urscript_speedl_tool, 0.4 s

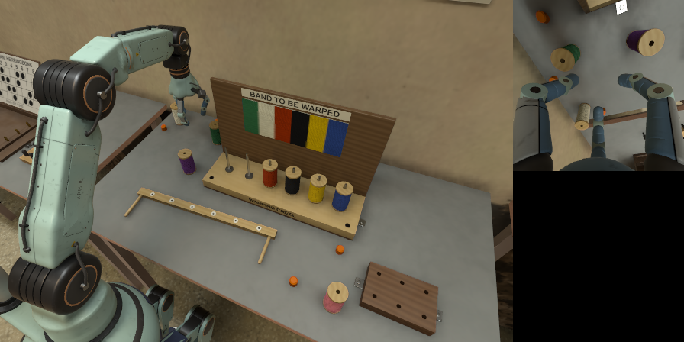R -248 597 796, 0 100 -1, -95 -1 -32, 64, tips 0 -40 147, 34 20 147, -35 20 147. Base. Camera 753, -3 75 66, 100 4 0

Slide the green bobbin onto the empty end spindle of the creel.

speedl(in_tool([-0.019, -0.161, 0.060, 0.00, 0.00, -0.05]), a=5)
rq_move(140)
set_thumb([0.000, 0.000, 0.000])
set_index([0.000, 0.000, 0.000])
set_middle([0.000, 0.000, 0.000])
set_base([0.000, 0.000, 0.000])
